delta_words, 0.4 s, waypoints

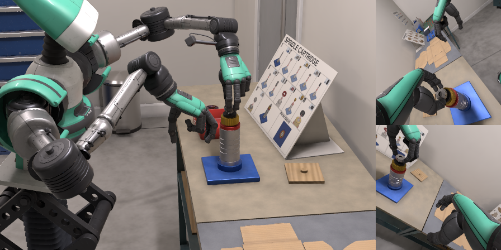R -8 656 1391, 0 100 0, 100 0 8, 67, tips 15 6 125, 24 87 126, 6 87 126, -10 40 66, -21 39 60. L 101 664 1615, 2 100 1, -22 0 98, 23, tips 15 -27 124, 24 -66 125, 6 -66 125, -10 -43 56, -22 -42 51. Camera 875, -1 41 91, 100 2 0

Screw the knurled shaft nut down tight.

R right 0 tipaway 0 open 1t500500500i500500500m500499500r500500500l500500500 L right 1 down 2 away 1 cw 24 tipleft 1 close 15t499480494i498511497m499510496r500500500l500500500
